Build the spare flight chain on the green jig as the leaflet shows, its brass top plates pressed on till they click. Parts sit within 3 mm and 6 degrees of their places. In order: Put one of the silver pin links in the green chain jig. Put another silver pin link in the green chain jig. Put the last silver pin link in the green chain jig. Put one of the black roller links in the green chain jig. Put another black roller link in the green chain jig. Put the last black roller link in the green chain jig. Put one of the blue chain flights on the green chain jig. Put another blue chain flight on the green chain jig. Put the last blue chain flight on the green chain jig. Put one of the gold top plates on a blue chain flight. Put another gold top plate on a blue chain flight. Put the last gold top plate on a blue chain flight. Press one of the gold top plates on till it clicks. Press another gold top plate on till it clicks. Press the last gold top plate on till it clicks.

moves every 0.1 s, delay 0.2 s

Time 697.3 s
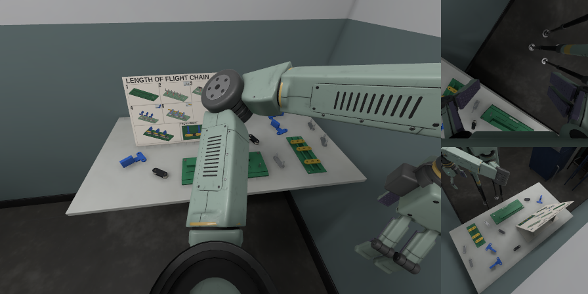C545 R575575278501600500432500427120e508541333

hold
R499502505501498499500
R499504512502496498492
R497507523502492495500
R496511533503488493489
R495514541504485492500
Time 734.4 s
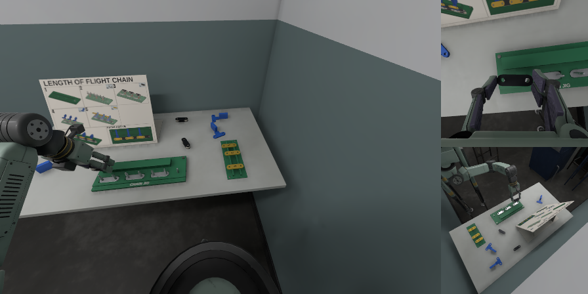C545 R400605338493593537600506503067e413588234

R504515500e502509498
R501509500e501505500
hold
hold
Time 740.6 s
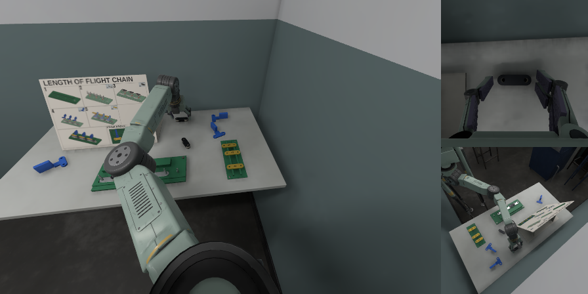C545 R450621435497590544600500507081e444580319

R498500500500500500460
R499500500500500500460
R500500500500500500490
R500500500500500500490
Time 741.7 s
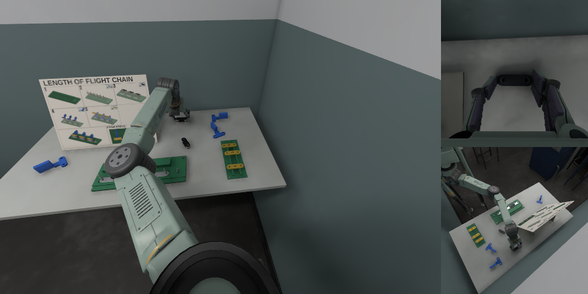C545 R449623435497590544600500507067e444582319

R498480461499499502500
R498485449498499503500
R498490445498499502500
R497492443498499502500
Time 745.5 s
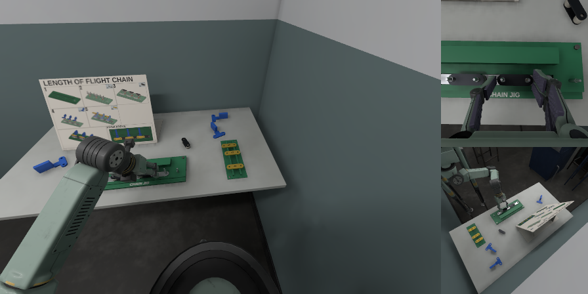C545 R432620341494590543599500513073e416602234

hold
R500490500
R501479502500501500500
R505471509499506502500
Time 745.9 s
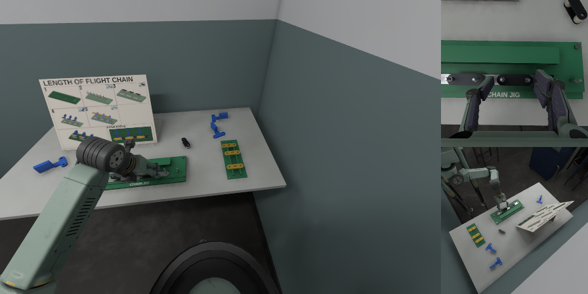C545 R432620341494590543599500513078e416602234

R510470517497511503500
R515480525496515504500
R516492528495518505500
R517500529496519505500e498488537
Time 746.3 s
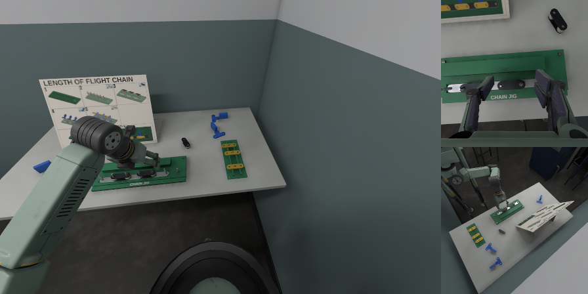C545 R434610344496591542600502505078e413593241

R518502529496519504500e500492536
R518503530497520503500e502495535
R518503531498520502500
R518504530499520501500
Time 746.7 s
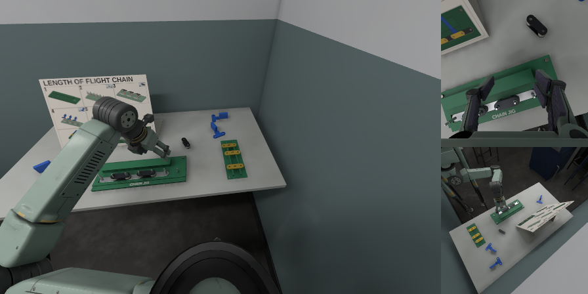C545 R442608357501593536596509475078e412587256

R518504529499520501503
R517505529499520499500
R517505529500520497500
R517506528500520496500
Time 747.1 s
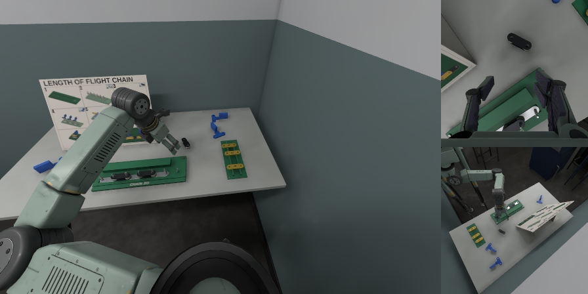C545 R450610370509594532585509448079e414585270

R517506527500520495500
R516507526500519494500
R515509525501517493500
R512512519501513495500
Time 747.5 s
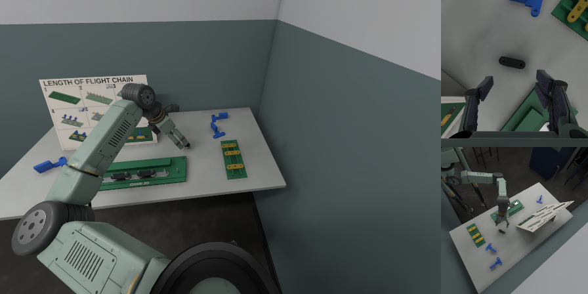C545 R456612380522594527570504429081e418586282

R508514512501509497500
R504509505
hold
hold
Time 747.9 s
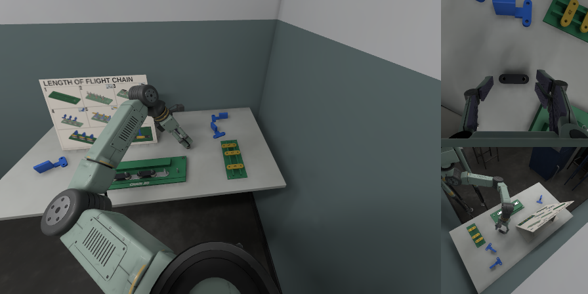C545 R461617388534592521554500416081e422589291

hold
hold
R500506500
R500511500
R500515500500501499500
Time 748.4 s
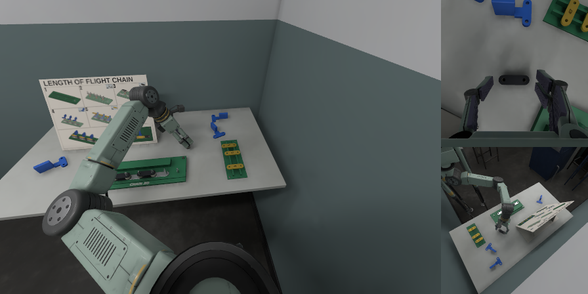C545 R461617388534591522554500416081e422590291

R499514500500501500460
R499509500500500500460
R499503501500500500460
R500500501500500500460
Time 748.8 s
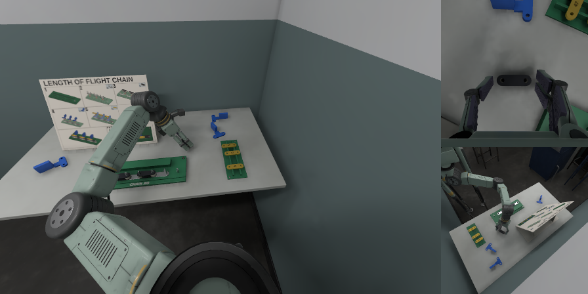C545 R461623388535591522553500415081e422593290

R500500500500500500460
R500500500500500500490
R500500500500500500490
R500500500500500500490
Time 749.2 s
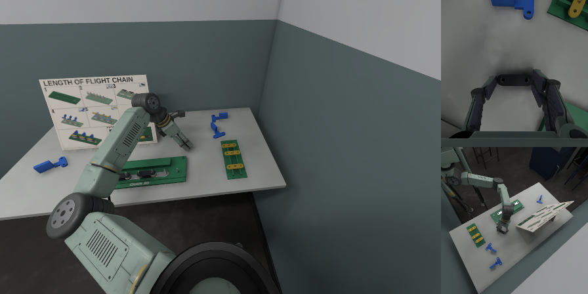C545 R461623388535591522553500415067e422593290

hold
hold
R500491498500498501500
R500482496500496501500
R498478489499492503500
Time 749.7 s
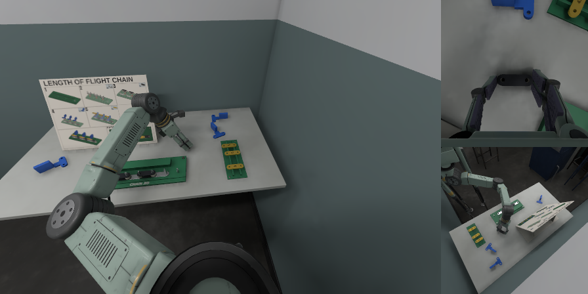C545 R461623388535591522553500415067e422593290

R497481481499487504500e492491487
R497485476499483505500e490494480
R497489475499481505500
R497491476499481504500
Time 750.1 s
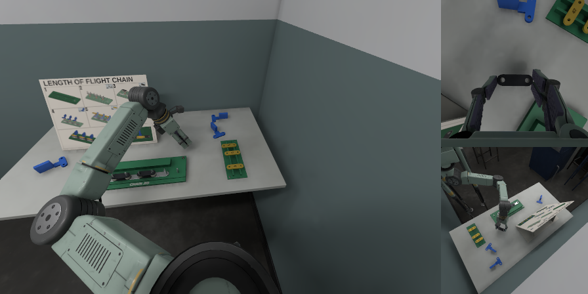C545 R460615383527593525565502424067e420589287

R497493475500481503500
R497493475500481502500
R496494474500481501500
R497494473500481500500
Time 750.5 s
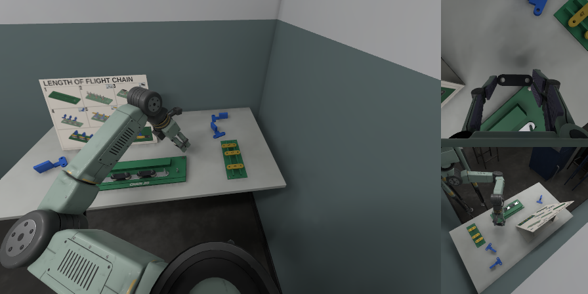C545 R459612374515594530581506441067e416587278

R497494474501481499500
R497494474501481498500
R497495474501481498500
R497495473501481497500
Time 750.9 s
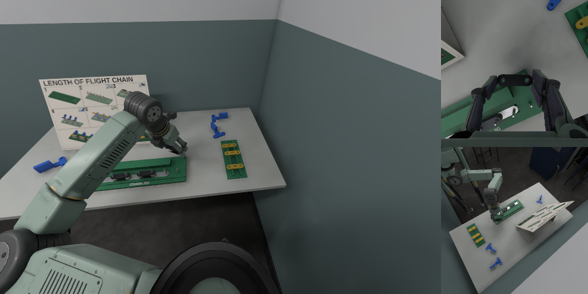C545 R458609362505594535595507469067e413585269

R497496474502481497500e498506479
R497498475503481497500
R497501476503483497500
R498505482502488497500
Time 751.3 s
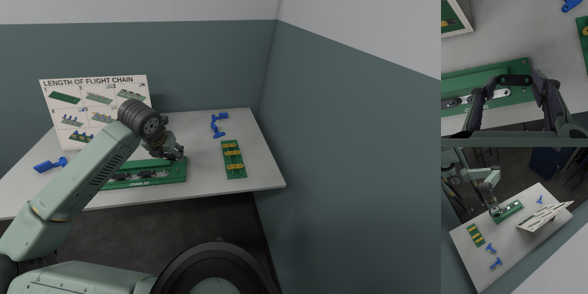C545 R456607351498592538600503496067e412586259

R499509488501492498500
R500509494500495499500
R500506498
hold
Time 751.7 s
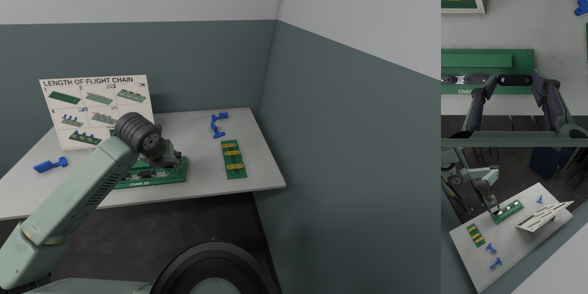C545 R455609344495591541599500512067e412590251

hold
R500500500
hold
R500501500
R500504500
R500508500
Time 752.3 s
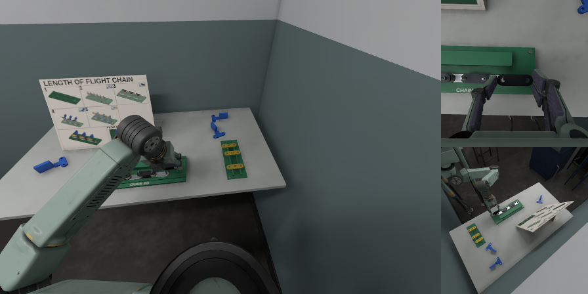C545 R455611344495591540599500514067e412591251

R500510500
R500509500
R500506500
hold
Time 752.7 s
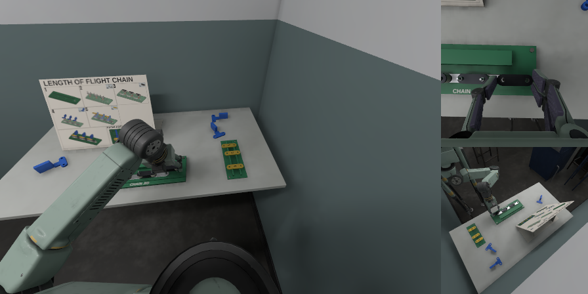C545 R455614344495591540599500514067e412593250

hold
hold
R500504500
R500509500
R501511500
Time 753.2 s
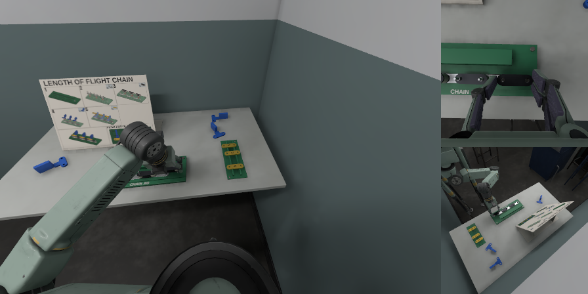C545 R455615344495591540599500514067e412594250

R500510500500500500511
R500506500
R500503500
hold
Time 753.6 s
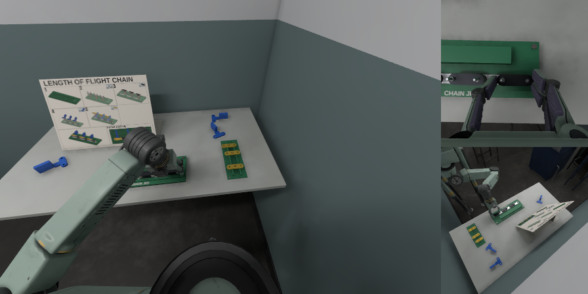C545 R456619344495591540599500514067e413596249

hold
hold
hold
hold
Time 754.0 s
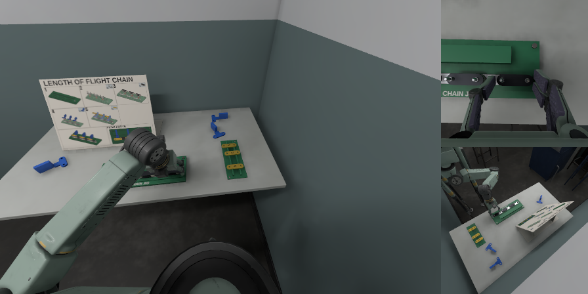C545 R456620344495591540599500514076e413596248

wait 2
R500490500
R501479502500500500496
R506470511500498500500
R512469522500496500491
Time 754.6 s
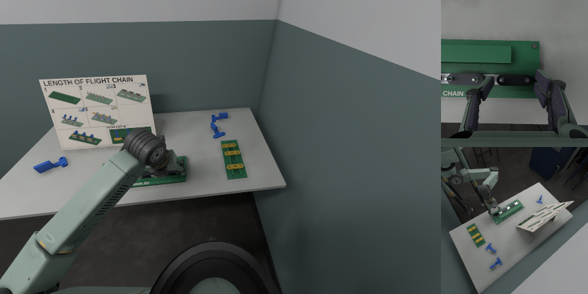C545 R456619344495591540599500514078e413595249

R520478536500494500500
R526488545500493500490
R530495551500493500500
R529498550501493499490
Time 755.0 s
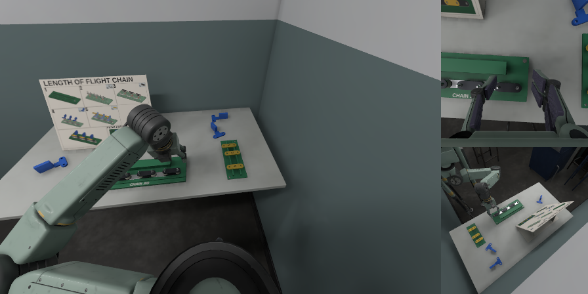C545 R460607352493591540598500518068e412586262

R529499551502492499500
R530501552502492498490e526494554
R530503553502492498500
R529504552502492499489
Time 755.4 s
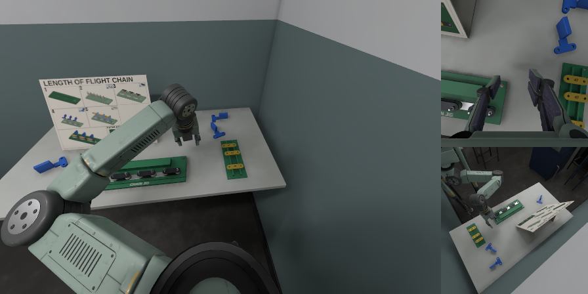C545 R472606373489592539596499529054e419578287

R529505551502492501500
R529505551502492502490
R528508550501492502500
R526510546501492503495
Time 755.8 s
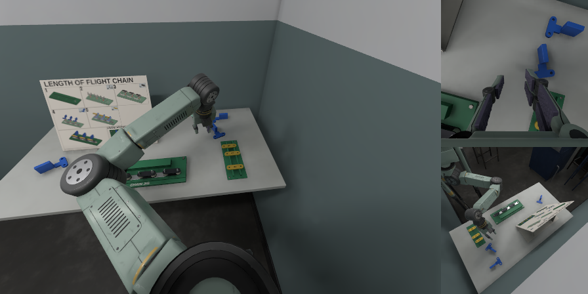C545 R484608394486591539592497540040e432576308

R520513535501494502500
R512514523502497502500
R504511511
hold
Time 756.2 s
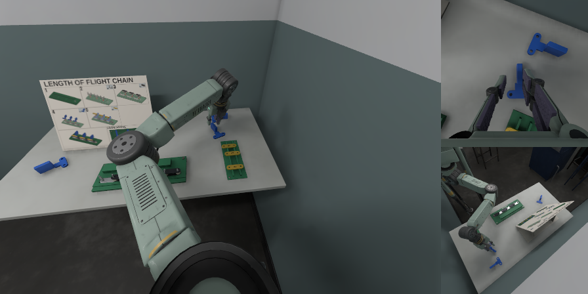C545 R495611412479591537587500549032e449574323

hold
hold
hold
R499508500
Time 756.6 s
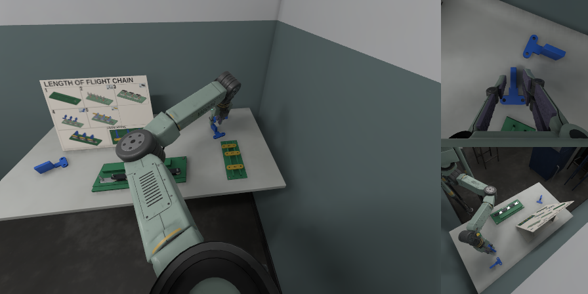C545 R497614415478590538587500550032e451575325

R499515499
R499520499
R500517500500500500468
R500511500
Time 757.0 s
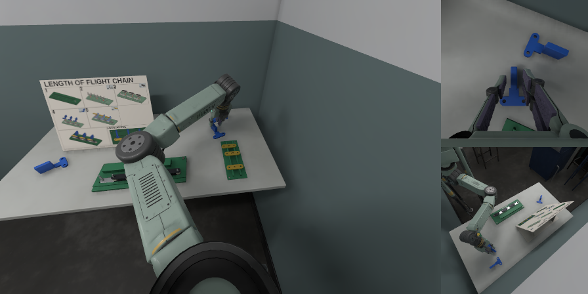C545 R496617415478590538587500550032e451576324

R499505499
hold
R499500500
hold
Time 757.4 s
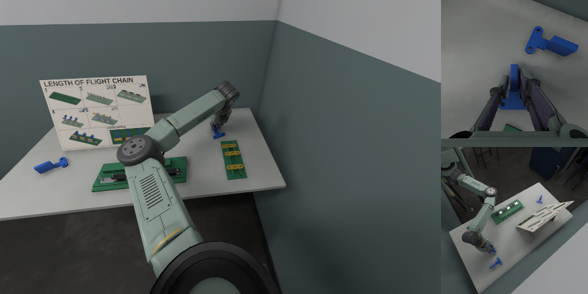C545 R496622415478590538587500550023e450579324

hold
hold
hold
R498491498
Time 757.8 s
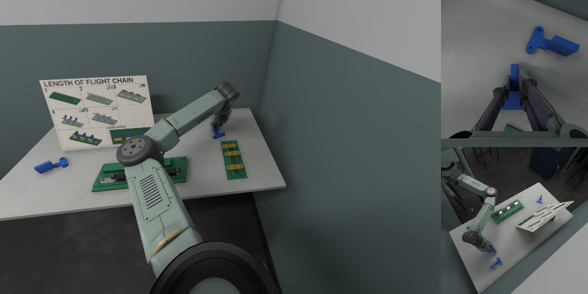C545 R496622414478590538587500550013e450579324

R495483494500501500500
R486477484500503499500
R477478473500506498500
R469482465500507497500e461502466
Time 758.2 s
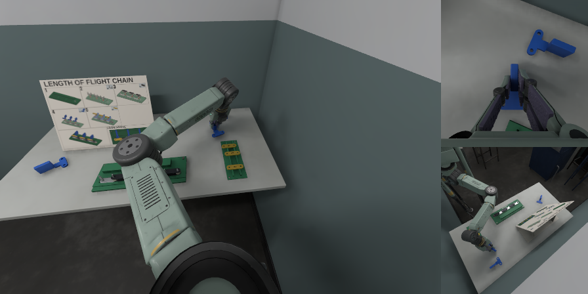C545 R494617413478590538587500549013e449577323

R465486461499508498500e460507460
R463490459499508499500e462508457
R464490460499508500500e466503456
R464493459498507501500
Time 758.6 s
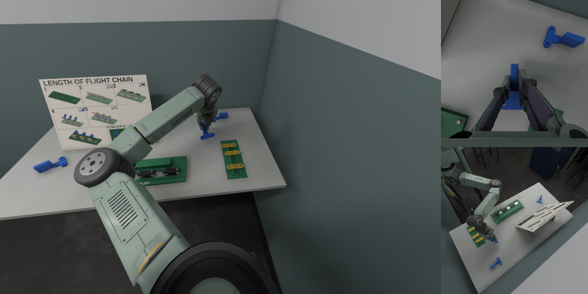C545 R482610398485590541592497540013e434577310

R463492459498507502500
R463494458498508502500
R463495458499508501500
R462496458500508501500
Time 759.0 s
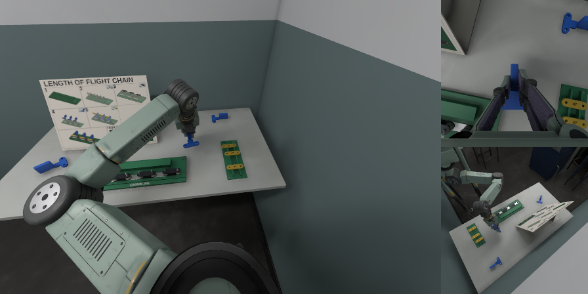C545 R467607382488590541595499530013e421578292

R463497459500508500500
R465499460500507500500
R467502463500507500500
R475507473500505500500
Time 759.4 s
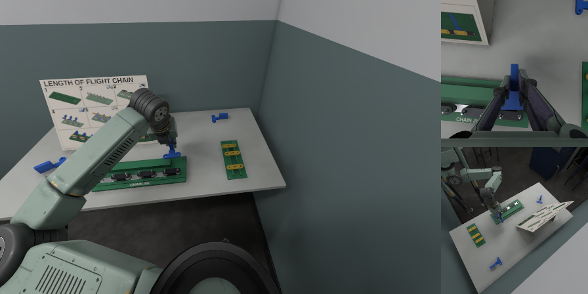C545 R452605365492590543598500519013e413582270

R484510483500504500500
R493510492
R498507497
hold
